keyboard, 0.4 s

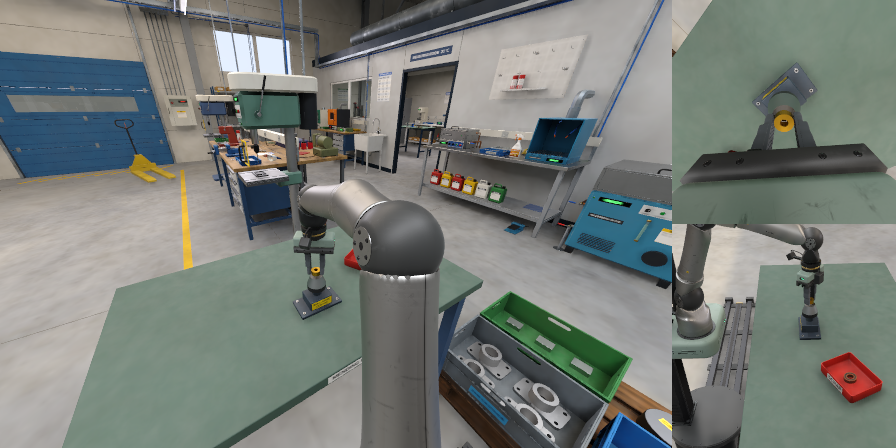R -60 435 559, 0 100 0, -100 0 7, 27. Camera 569, 0 45 89, 100 0 0

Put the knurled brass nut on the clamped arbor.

> s1 e47 x27
